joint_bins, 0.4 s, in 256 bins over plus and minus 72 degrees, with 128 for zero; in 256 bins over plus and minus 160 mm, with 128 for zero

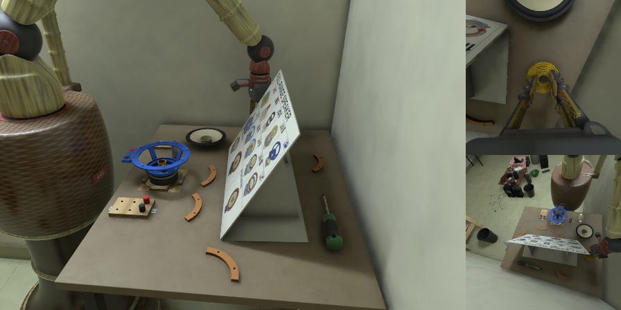R joints -33 36 33 71 1 40 3, 585 361 26, 0 1 -100, -50 87 1, 28. Torso joints 244. Camera 828 -681 539, -26 83 -49, 95 30 -1

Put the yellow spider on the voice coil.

128 113 128 138 128 133 131 51 128
